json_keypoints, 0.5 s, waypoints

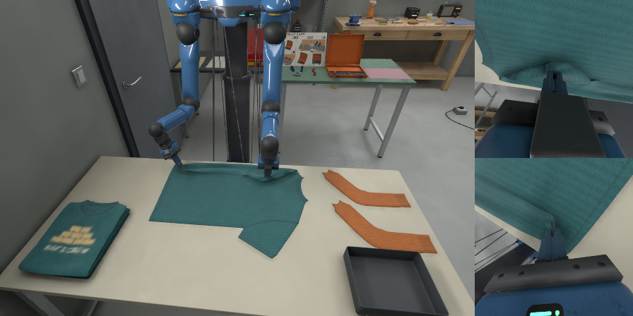R 447 -241 46, -1 36 -93, 59 -75 -29, 4. L 500 217 62, -27 -1 -96, 1 -100 0, 6. Base. Camera 1453 208 907, -78 -11 -62, -12 99 -3
{"right": {"points": [447.8, -284.4, 157.9, 440.1, -232.4, 49.4, 454.0, -250.1, 42.5]}, "left": {"points": [531.7, 217.7, 178.1, 499.7, 203.8, 62.5, 499.4, 229.9, 62.5]}, "base": [0.0, 0.0, 0.000]}

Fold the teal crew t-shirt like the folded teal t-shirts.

{"right": {"points": [452.8, -287.2, 151.3, 447.4, -233.6, 43.5, 459.1, -251.4, 36.3]}, "left": {"points": [562.6, 217.6, 154.1, 513.8, 202.8, 44.6, 513.6, 230.3, 44.4]}}
